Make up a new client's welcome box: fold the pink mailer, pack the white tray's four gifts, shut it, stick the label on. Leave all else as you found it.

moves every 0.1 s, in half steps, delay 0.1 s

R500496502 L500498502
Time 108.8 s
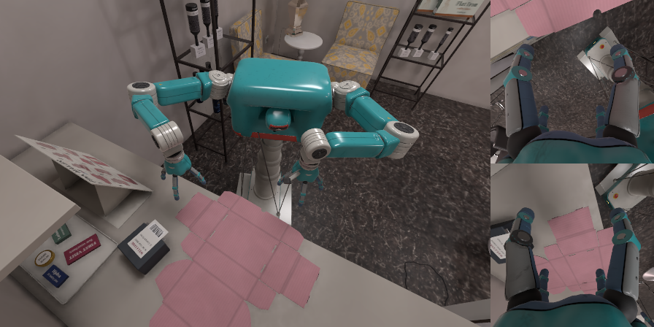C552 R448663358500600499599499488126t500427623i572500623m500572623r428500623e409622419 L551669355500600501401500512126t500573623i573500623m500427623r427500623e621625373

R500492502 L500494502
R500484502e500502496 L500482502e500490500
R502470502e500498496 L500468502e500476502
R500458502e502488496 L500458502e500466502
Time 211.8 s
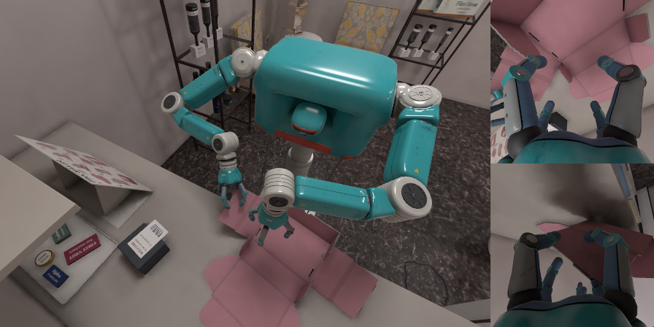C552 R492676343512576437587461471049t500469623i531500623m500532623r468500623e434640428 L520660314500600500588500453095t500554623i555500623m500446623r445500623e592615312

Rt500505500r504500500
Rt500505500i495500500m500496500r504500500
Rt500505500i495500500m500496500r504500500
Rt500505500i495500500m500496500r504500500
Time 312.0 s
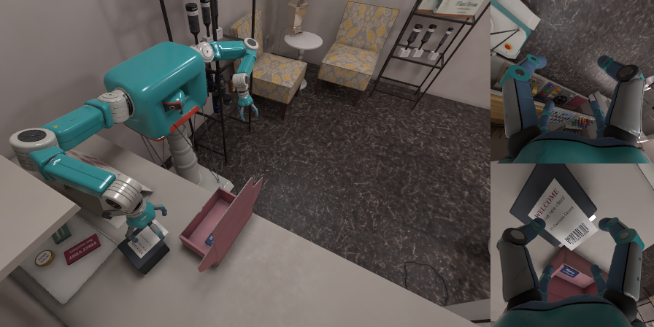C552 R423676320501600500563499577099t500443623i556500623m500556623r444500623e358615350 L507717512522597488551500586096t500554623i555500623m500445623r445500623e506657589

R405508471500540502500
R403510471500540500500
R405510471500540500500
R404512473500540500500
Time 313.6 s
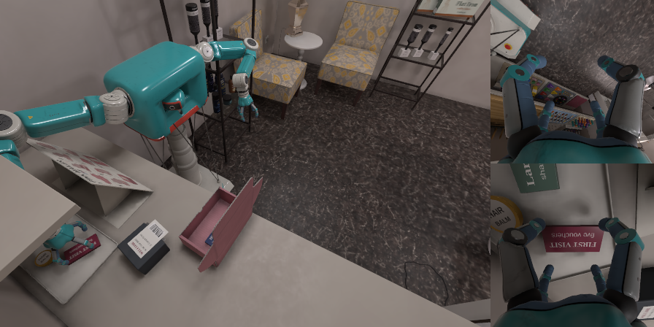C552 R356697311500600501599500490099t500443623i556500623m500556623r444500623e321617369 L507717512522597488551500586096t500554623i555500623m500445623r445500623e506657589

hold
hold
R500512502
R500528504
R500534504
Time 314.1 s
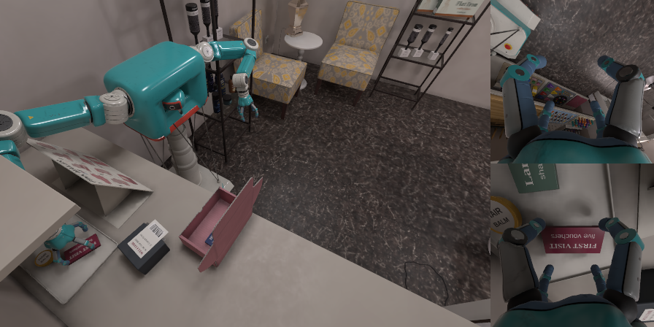C552 R356699311500600501600500490099t500443623i556500623m500556623r444500623e321617369 L507717512522597487551500586096t500554623i555500623m500445623r445500623e506657589

R500532504
R500526502
R500518502
R500510500
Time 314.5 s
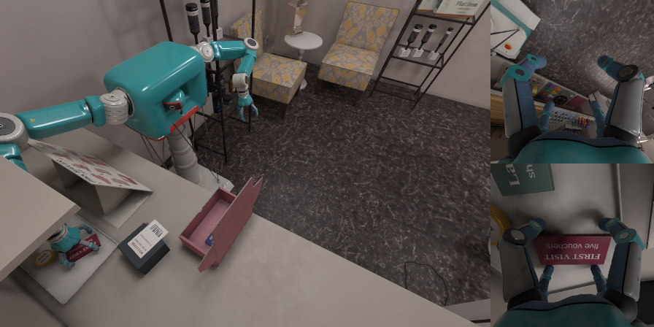C552 R356705312500600501600500490099t500443623i556500623m500556623r444500623e323617367 L507717512522597487551500586096t500554623i555500623m500445623r445500623e506657589

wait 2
R500502500
R500500500t500506500i495500500m500495500r506500500
Rt500514500i487500500m500487500r513500500
R500498502r513500500
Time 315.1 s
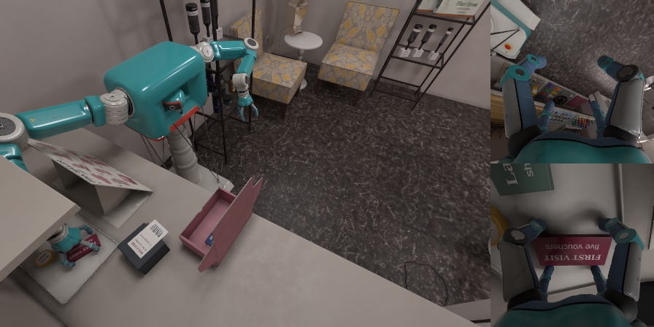C552 R356706312501600500600499490094t500447623i554500623m500555623r445500622e323617367 L507717512522597488551500586096t500554623i555500623m500445623r445500623e506657589

Ri487500500m500487500r514500500
Rt500493500i497500500m500496500r502500500
Rt500496500i495500500m500495500r506500500
Rt500502500i490500499m500490499r511500499
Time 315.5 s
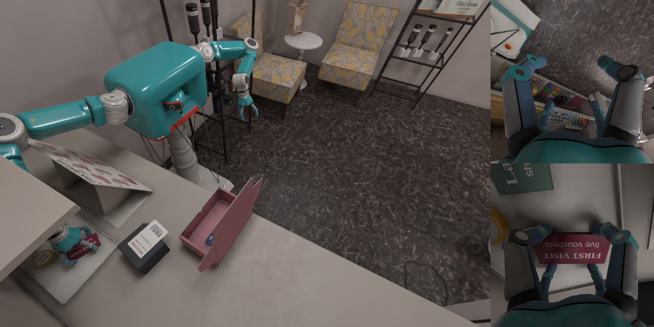C552 R356706312501600500600499490082t500451623i546500623m500547623r453500623e323617367 L507717512522597487551500586096t500554623i555500623m500445623r445500623e506657589

R498500500t500507500i485500498m500486499r515500499
hold
hold
Rr511500499
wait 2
R500476502
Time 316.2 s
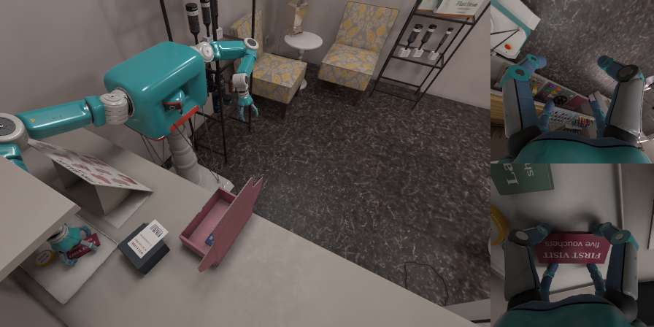C552 R356706312501600500600499490079t500452623i545500623m500545623r457500623e323617367 L507717512522597487551500586096t500554623i555500623m500445623r445500623e506657589

R502452500500498500500
R523438492500490500500
R546434485500480500500
R567440479500472500500
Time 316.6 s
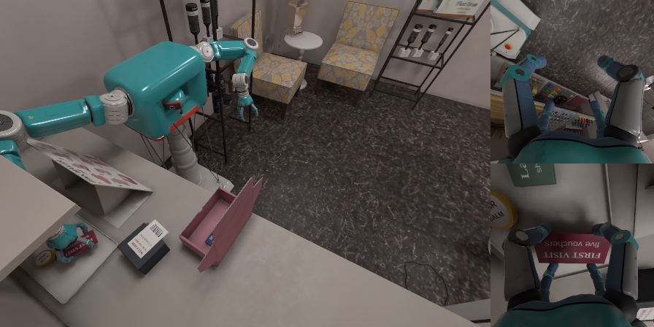C552 R359696311500600500600500495079t500452623i545500623m500545623r457500623e322617368 L507717512522597487551500586096t500554623i555500623m500445623r445500623e506657589

R581444481500466500500
R588452490500464500500
R591456498500464500500
R592462506500462500500
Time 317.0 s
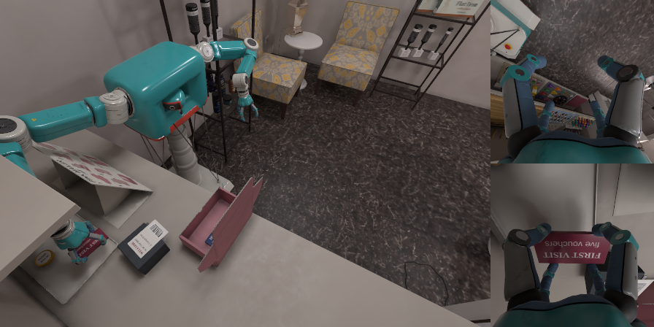C552 R377685308500600500598500520079t500452623i545500623m500545623r457500623e329616363 L507717512522597488551500586096t500554623i555500623m500445623r445500623e506657589

R593468514500460500500
R592474520500460498500
R596480525500460498500
R593484528500460500500m501488499
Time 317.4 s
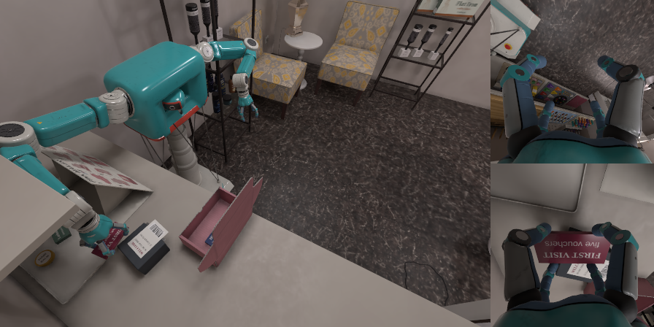C552 R397679311501600501588499548079t500452623i545500623m500545623r457500623e339616357 L507717512522597488551500586096t500554623i555500623m500445623r445500623e506657589

R593486530500460500500m501488499
R593486530500460500500m501488499e562492481
R595486531500460498500m501488499
R595486531500460498500m502488499
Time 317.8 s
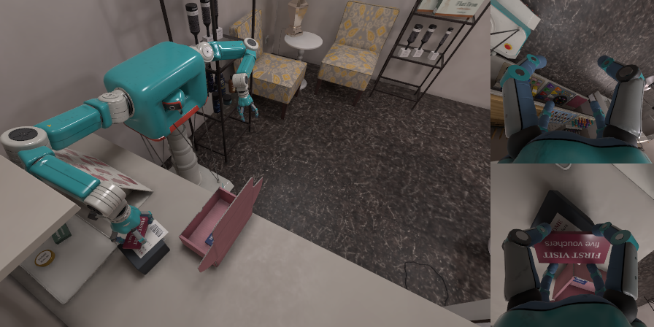C552 R418676318500600500569500572079t500452623i545500623m500545623r457500623e351616352 L507717511522597488551500586096t500554623i555500623m500445623r445500623e506657589

R593488530500460500500m502488499
R595490533500460500500m502488498
R597492533500460498500m502488498
R597498533500458498500m502488499e587498499
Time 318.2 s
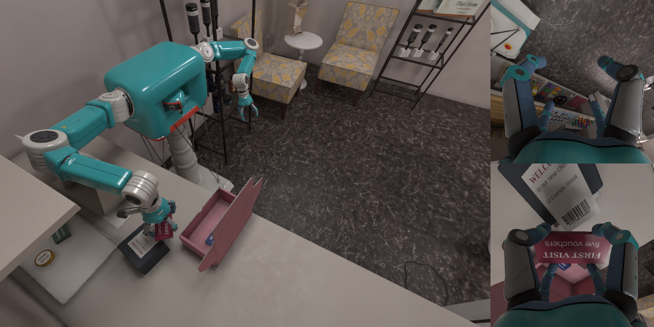C552 R436675324500600501548499588079t500452623i545500623m500545623r457500623e367615349 L507717511522597488551500586096t500554623i555500623m500445623r445500623e506657589

R599504533498456498500m502488499
R601508533498456500500m502488499
R601512533500458500500m502488499
R601514535500458500500m502488499
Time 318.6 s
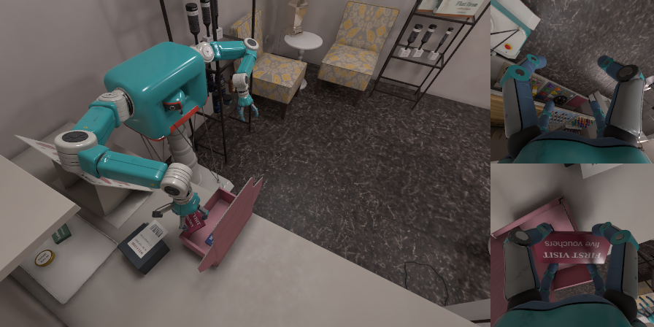C552 R460676332500600501514499599079t500452623i545500623m500545623r457500623e387616349 L507717512522597488551500586096t500554623i555500623m500445623r445500623e506657589

R599516535498458498500m502488499
R593526532498460498500m502488499
R580538527500464498500m502488499
R548558517500478500500m503488499e556536522
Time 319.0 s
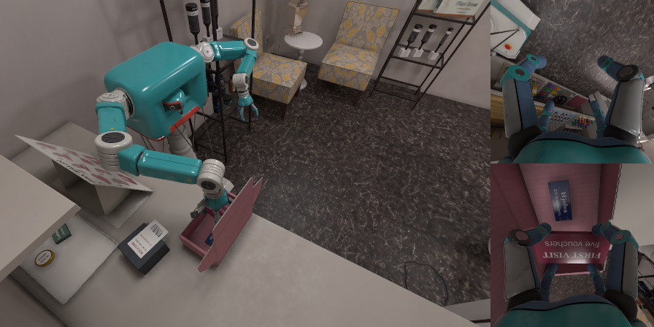C552 R481682339500600500484500599079t500452623i545500623m500545623r457500623e408622355 L507717512522597488551500586096t500554623i555500623m500445623r445500623e506657589

R517574506m503488498e525534509
R500580502m503488498
R498578502m503488498
R500560500m503488499
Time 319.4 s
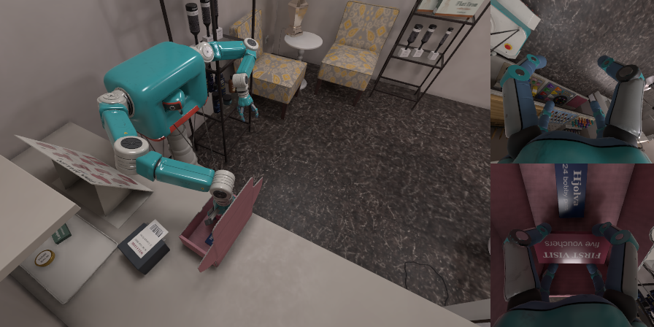C552 R485698341500600501477499597079t500452623i545500623m500544623r457500623e415630358 L507717511522597488551500586096t500554623i555500623m500445623r445500623e506657589

R498540500t500504500i489500499m502491499r508500499
R498518502t500501500i496500500m501497500r503500500
Rt500499500i501500500m500501500r499500500
Rt500498500i502500500m500502500r498500500
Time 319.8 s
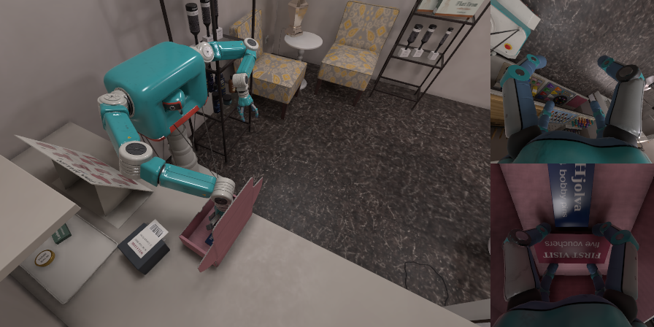C552 R485706341500600500477500597081t500451623i546500623m500546623r456500623e416636358 L507717511522597488551500586096t500554623i555500623m500445623r445500623e506657589

Rt500497500i503500500m500503500r497500500
Rt500496500i503500500m500503500r496500500
Ri503500500m500503500
Rt500499500
R498492500t500501500
R498472500
R500448502i501500500m500502500r497500500
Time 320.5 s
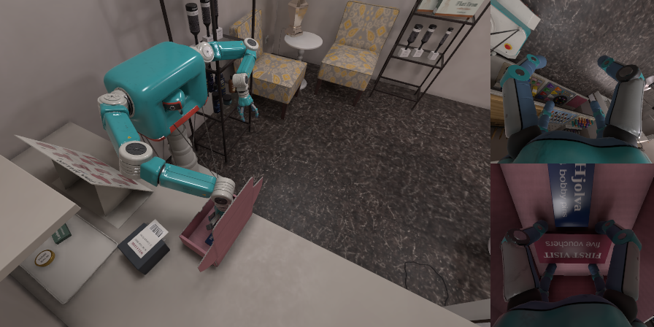C552 R485706341500600500478500597088t500448623i550500623m500549623r452500623e416635357 L507717511522597488551500586096t500554623i555500623m500445623r445500623e506657589

R500426502
R496414500t500501500i499500500m500501500r499500500e496452502
R485412494500506500500i499500500
R469420493500516500500t500501500m500499500
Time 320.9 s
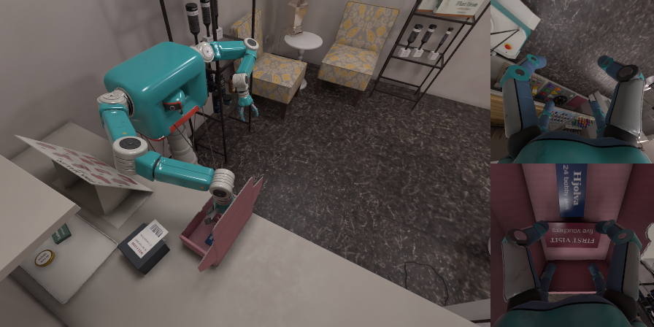C552 R485692341500600500478500597089t500448623i551500623m500551623r450500623e415628357 L507717511522597488551500586096t500554623i555500623m500445623r445500623e506657589

R442442482500534500500
R418466475500546500500
R407478472500552500500
R405480471502554500500
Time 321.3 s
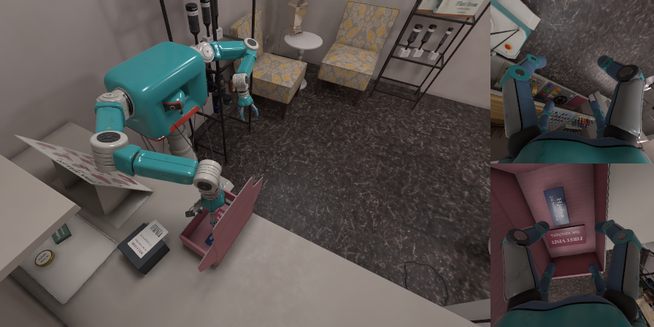C552 R474680337501600500500500600087t500449623i550500623m500550623r450500623e403620353 L507717511522597488551500586096t500554623i555500623m500445623r445500623e506657589

R407480470502554500500e413478484
R407480470500550502500e417478491
R407482472500544502500e416484495
R405490471500538500500
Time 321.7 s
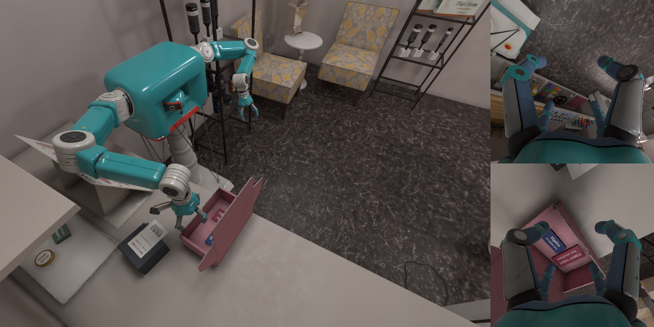C552 R454676330501600500538500592087t500449623i550500623m500550623r450500623e383615349 L507717511522597488551500586096t500554623i555500623m500445623r445500623e506657589

R405494469500530500500
R405498469502520500500
R405502471502512500500
R405506471500508500500
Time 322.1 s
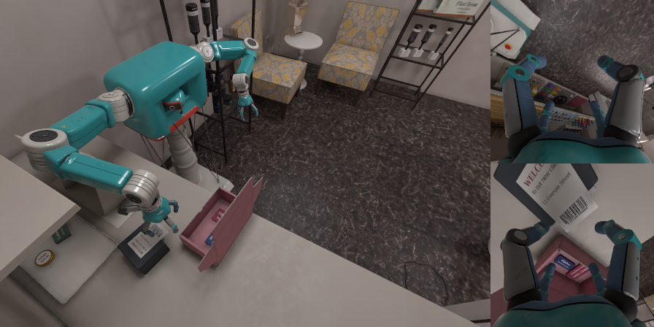C552 R434675323501600500558499581087t500449623i550500623m500550623r450500623e365615349 L507717511522597488551500586096t500554623i555500623m500445623r445500623e506657589

R405508469500506502500
R405510469500504502500
R405508471500504500500
R407508472500504500500
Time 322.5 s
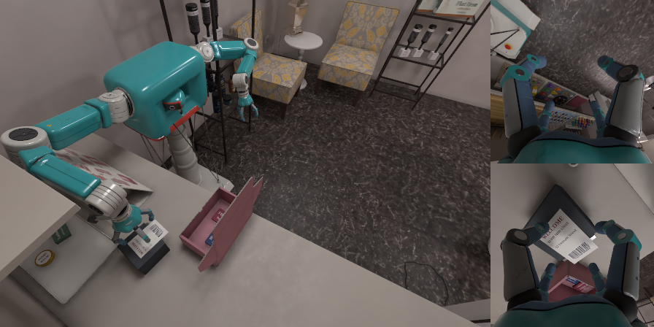C552 R413677317500600500562499578087t500449623i550500623m500550623r450500623e350616352 L507717511522597488551500586096t500554623i555500623m500445623r445500623e506657589

R405510471500504500500
R404514473500504500500
R406518478500504500500
R405524484500504500500
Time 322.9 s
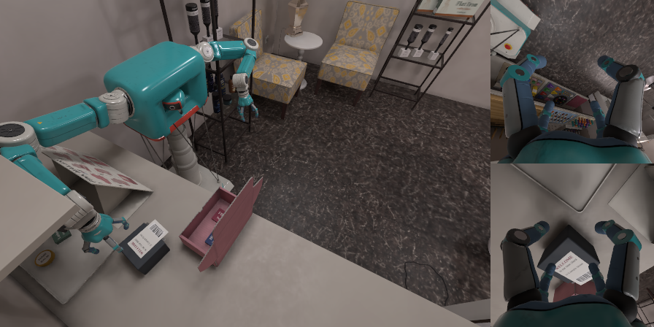C552 R396679311501600500564499577087t500449623i550500623m500550623r450500623e338616357 L507717511522597488551500586096t500554623i555500623m500445623r445500623e506657589

R407528490500504500500
R408532498500504500500e457506529
R408534512500504500500e452508535
R413532525500504500500
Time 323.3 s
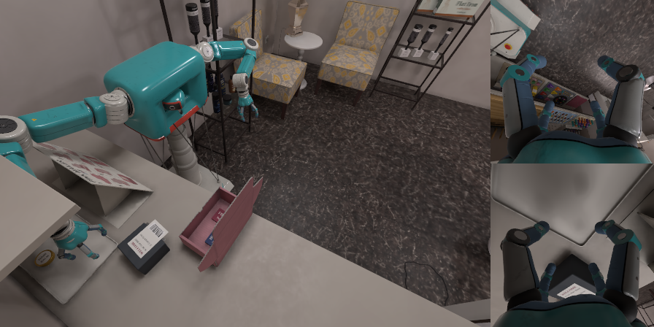C552 R373686308501600501567499574087t500449623i550500623m500550623r450500623e328616363 L507717512522597488551500586096t500554623i555500623m500445623r445500623e506657589

R414530533500504502500
R415528539500504502500
R417520541500504500500
R415514541500504500500
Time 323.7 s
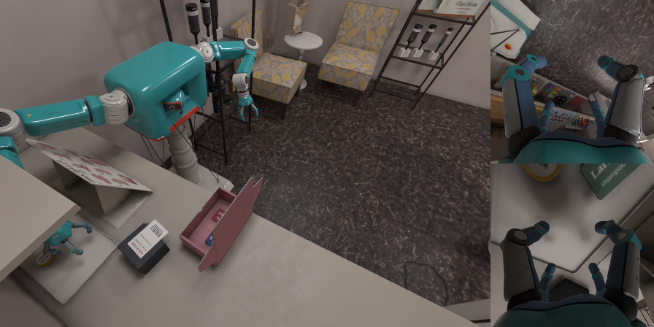C552 R354693314500600500569500572087t500449623i550500623m500550623r450500623e318617373 L507717512522597488551500586096t500554623i555500623m500445623r445500623e506657589

R417508541500504500500e457502558
R421504538500504500500e462504556
R436502531500504500500
R451500525
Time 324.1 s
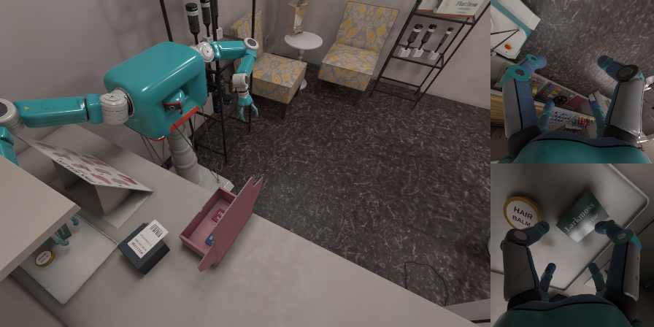C552 R336696322500600500571500570087t500449623i550500623m500550623r450500623e309617385 L507717512522597488551500586096t500554623i555500623m500445623r445500623e506657589

R474498513e496490514
R492498503
hold
hold
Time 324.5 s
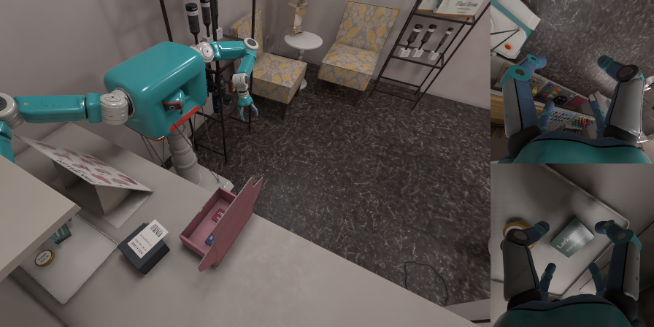C552 R330696325500600500572500570087t500449623i550500623m500550623r450500623e307615389 L507717512522597488551500586096t500554623i555500623m500445623r445500623e506657589

hold
hold
R496516502t500502500i496500500m500496500r505500500e505494494
R491536505500498500500t500506500i490500500m500490500r511500500e512490485
R492542503t500501500i500500501m500500501r500500501e512494483
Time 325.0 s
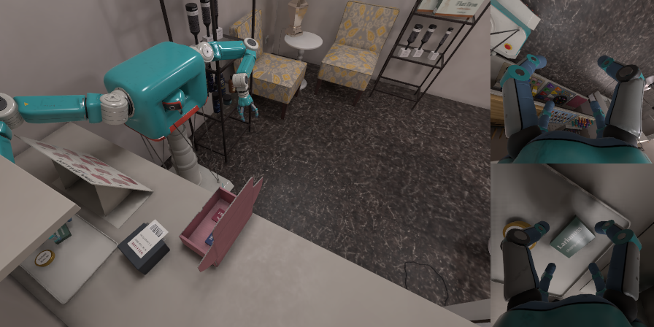C552 R330698326500600500572500570086t500450623i549500623m500549623r451500623e307615388 L507717512522597487551500586096t500554623i555500623m500445623r445500623e506657589

R496534502i503500500m500503500r497500500e512496483
R498518502r495500500e507496489
hold
hold
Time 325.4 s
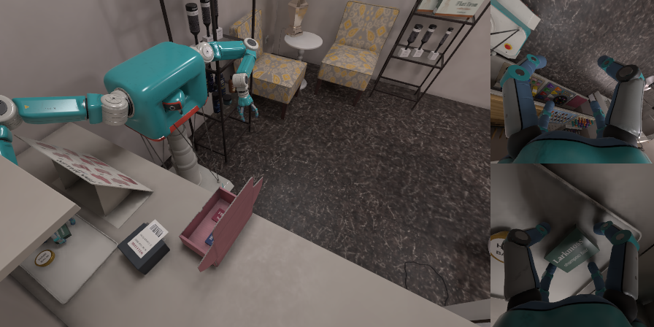C552 R329705326500600500571500570084t500451623i548500623m500548623r452500623e310613385 L507717511522597488551500586096t500554623i555500623m500445623r445500623e506657589

Rt500504500i496500500m500496500r504500500
Rt500512500i488500500m500488500r512500500
Rt500512500i488500500m500488500r512500500
R500498500t500512500i488500500m500488500r512500500
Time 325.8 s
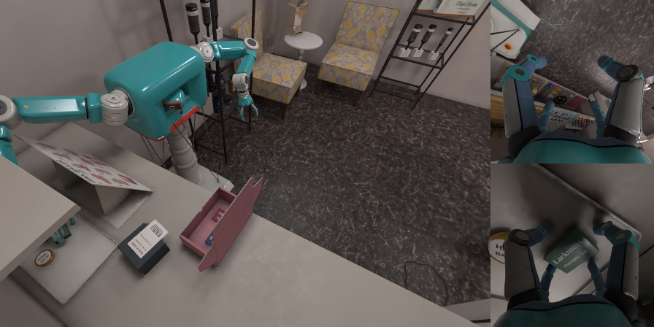C552 R328705326500600500571500570076t500455623i545500623m500545623r455500623e310613385 L507717512522597488551500586096t500554623i555500623m500445623r445500623e506657589

Rt500512500i495500500m500488500r505500500
Rt500512500i501500500m500488500r499500500
Rt500512500m500488500
Rt500501499i497500499m500498499r503500499
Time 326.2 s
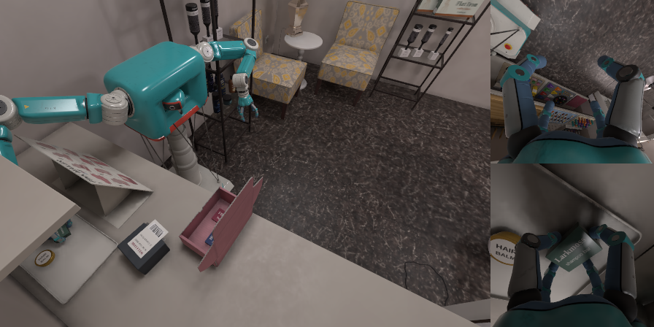C552 R329705326500600500571500570047t500471624i541500624m500532624r460500624e310613385 L507717512522597487551500586096t500554623i555500623m500445623r445500623e506657589

Rt500504497i489500498m500493497r509500498
Rt500508496i484500497m500487495r514500497
Rt500510497i483500497m500485495r515500497
Ri484500497
Rt500509497
hold
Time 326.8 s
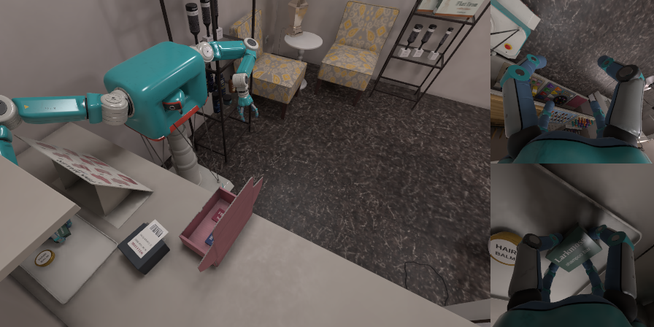C552 R329705326500600500571500570045t500472623i539500623m500531623r461500623e310613385 L507717512522597488551500586096t500554623i555500623m500445623r445500623e506657589

hold
R500474500
R504452498
R530450487500498500500
R559464472500496500500
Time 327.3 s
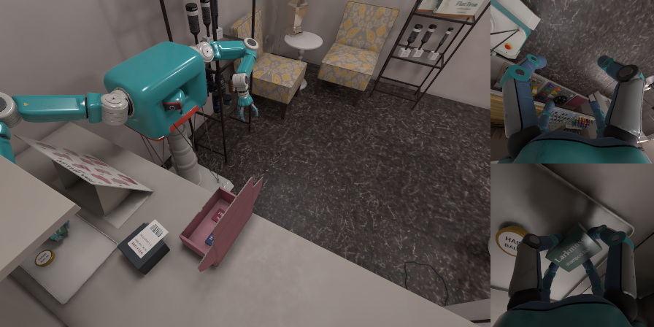C552 R329699326500600500571500570045t500472623i539500623m500531623r461500623e309612387 L507717512522597487551500586096t500554623i555500623m500445623r445500623e506657589

R579478460500496500500
R587486457500496500500
R589484456500496500500
R589478457500496500500m501485495
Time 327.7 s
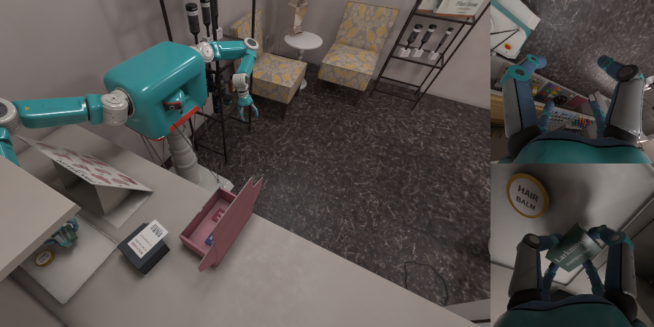C552 R347695318500600500569500573045t500472623i539500623m500531623r461500623e315612379 L507717512522597487551500586096t500554623i555500623m500445623r445500623e506657589

R589472457500496500500m501485495
R589466461500496500500m501485495
R588462471500496498500m502485495
R591462482498496498500m502485495
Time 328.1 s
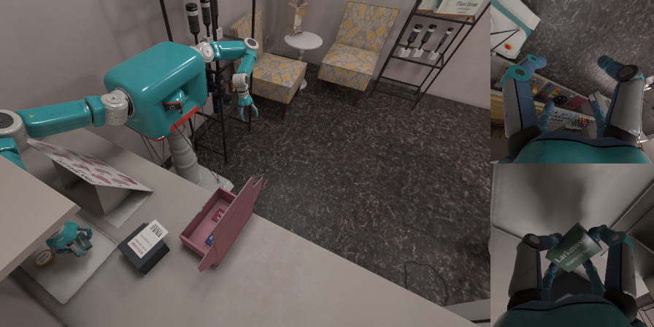C552 R366689309500600501567499575045t500472623i539500623m500531623r461500623e324614367 L507717511522597487551500586096t500554623i555500623m500445623r445500623e506657589

R591462496498496500500m502485495
R596462507500496500500m502485495
R595468514500496500500m502485495
R594474520500496500500i485501497m502485495
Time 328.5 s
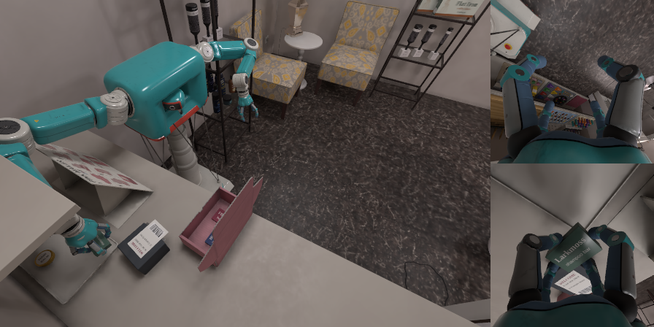C552 R384682308500600500565499576045t500472623i539500623m500530623r461500623e333616360 L507717512522597488551500586096t500554623i555500623m500445623r445500623e506657589

R594480526500496500500i485501497m502485495
R595484531500496500500i485501497m502486495
R595486533500496500500i485501497m502486495
R597486533500496498500m502486495r514501497e561498479
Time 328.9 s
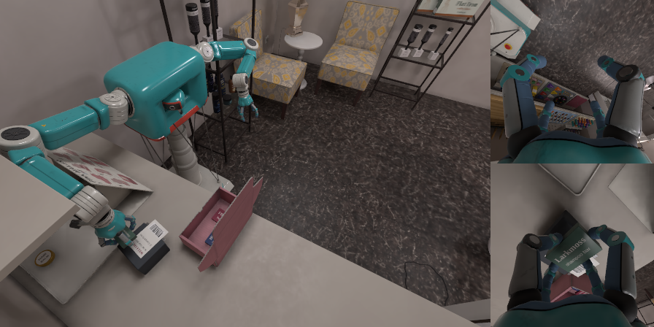C552 R407678315500600500562500578045t500472623i539500623m500530623r461500623e344617354 L507717512522597488551500586096t500554623i555500623m500445623r445500623e506657589

R595486531500496498500i485501497m502486496
R595484531500496500500i485501497m502486496r514501498
R595488533500496500500i485501497m502486496r514501498
R597490533500494500500i485501497m502485495r514501498
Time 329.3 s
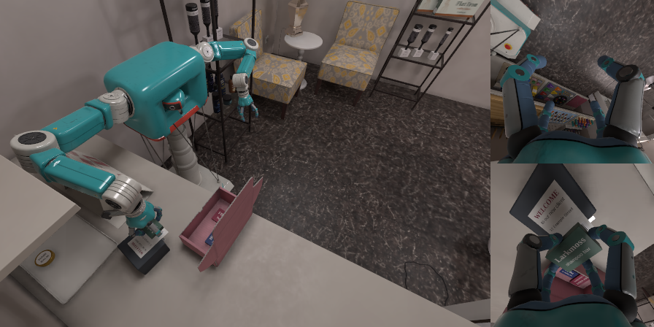C552 R428675321500600501560499580045t500472623i539500623m500530623r461500623e358617349 L507717511522597488551500586096t500554623i555500623m500445623r445500623e506657589

R595494533i484501497m503485495r514501497
R597498533500496498500i485501497m503485495r514501497
R601504533498496498500i485501497m503485495r514501497e588502504
R603510535498494500500i485501497m503485495r514501497
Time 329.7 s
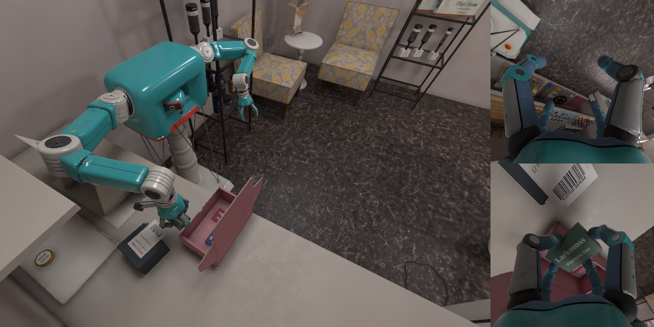C552 R449675329501600501557499582045t500472623i539500623m500530623r461500623e376619347 L507717511522597488551500586096t500554623i555500623m500445623r445500623e506657589

R603512535i485501497m503485495r514501497
R601514535500496500500i485501497m503485495
R597518533500496498500i485501497m503485495
R591526532500496498500i485501497m503485495
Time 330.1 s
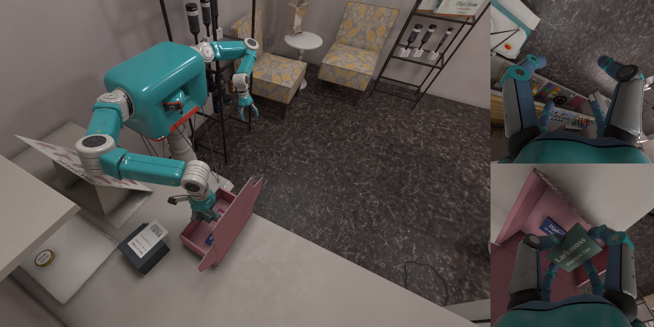C552 R471678336500600501554500584045t500472623i539500623m500530623r461500623e397621351 L507717511522597488551500586096t500554623i555500623m500445623r445500623e506657589

R564550523i485501497m503485495
R531572511498498500500i485501497m503485495r513501498e537536512
R506582503i485501497m503485495r513501498e512538501
R500576502i485501497m503485495r513501498e508538499
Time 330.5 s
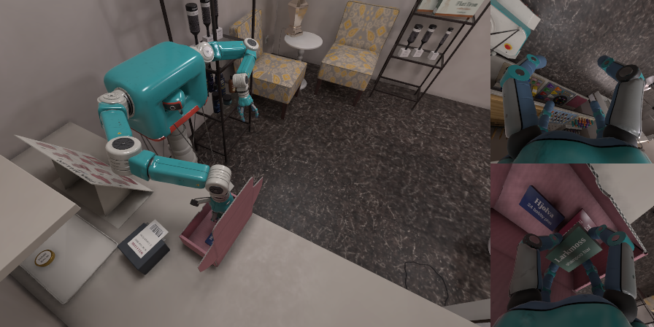C552 R483691340500600500553500585045t500472623i539500623m500530623r461500623e412628356 L507717511522597488551500586096t500554623i555500623m500445623r445500623e506657589

R498560502i484501497m503485495e504532498
R498540500t500507498i488501498m502489497r510501499e502520500
R498518500t500502499i496500499m501496499r504500499
Rt500499500i501500500m500501500r499500500
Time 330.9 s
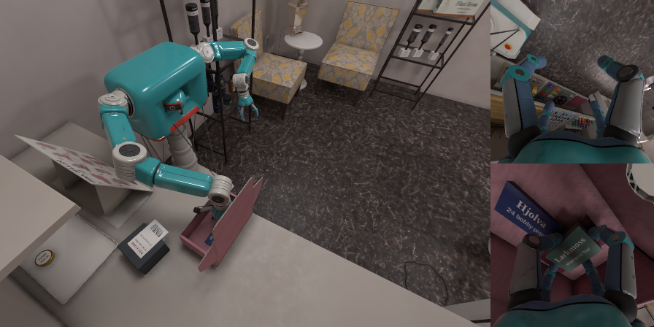C552 R483703340500600500553500585045t500472623i539500623m500531623r461500623e413635356 L507717511522597488551500586096t500554623i555500623m500445623r445500623e507657589

Rt500498500i502500500m500502500r498500500
Rt500497500i503500500m500503500r497500500
Rt500496500i504500500m500504500r496500500
Rt500483500i510500500m500512500r490500500
Rt500481500i507500500r493500500
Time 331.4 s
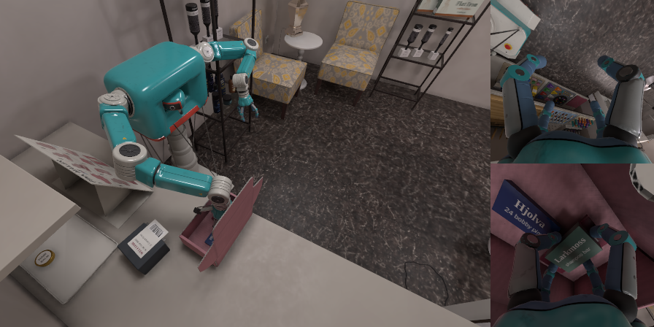C552 R483703340500600500553500585051t500469623i543500623m500534623r457500623e413635356 L507717511522597488551500586096t500554623i555500623m500445623r445500623e506657589

Rt500483499i502500500r498500500
Rt500495500i497500500m500503500r503500500
Rt500502500i496500500r505500500
Rt500505501r503500500
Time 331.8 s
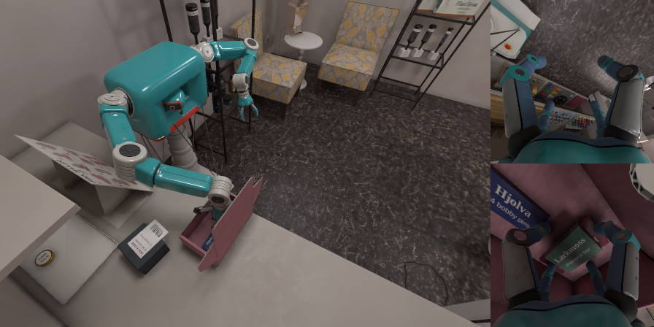C552 R483703340500600500553500585080t500450623i548500623m500544623r452500623e413635356 L507717511522597488551500586096t500554623i555500623m500445623r445500623e506657589

Rt500504500
hold
R498494502
R498474502
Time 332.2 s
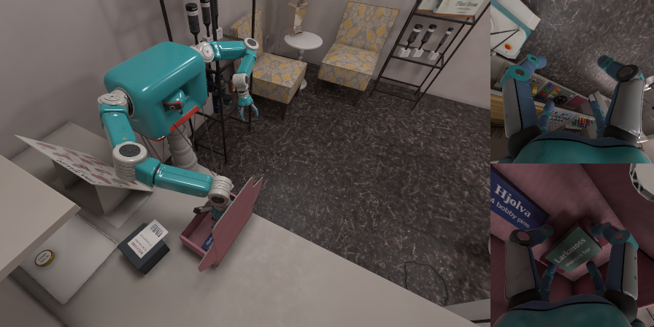C552 R483703340500600500553500585075t500456623i545500623m500544623r455500623e413635356 L507717511522597488551500586096t500554623i555500623m500445623r445500623e506657589

R498450500
R500426500
R496416500500502500500m500499500
R479420492500514500500t500504499i494500499m500494499r506500499
